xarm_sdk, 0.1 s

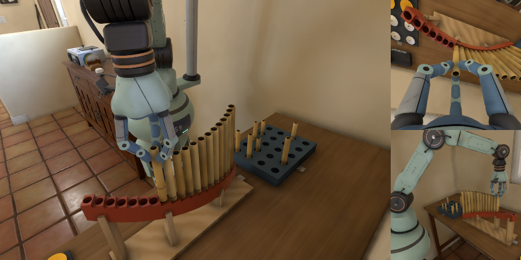R 474 -297 281, 2 0 -100, 16 99 0, 10, tips 0 -12 146, 11 7 145, -12 7 146. Base. Camera 780 -421 520, -69 50 -52, 62 79 -7
arm.set_servo_cartesian([474.2, -297.2, 281.2, 179.9, 1.1, 170.6])
arm.set_gripper_position(58)
arm.move_thumb(0.0, -12.2, 145.5)
arm.move_index(10.5, 6.7, 145.3)
arm.move_middle(-12.4, 6.5, 146.1)
base.move(0.0, 0.0, 0.0)

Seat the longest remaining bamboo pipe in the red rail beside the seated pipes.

arm.set_servo_cartesian([474.2, -297.2, 275.2, 179.9, 1.1, 170.7])
arm.set_gripper_position(0)
arm.move_thumb(-1.0, 1.7, 137.7)
arm.move_index(-8.0, -1.9, 133.4)
arm.move_middle(9.5, -5.7, 131.1)
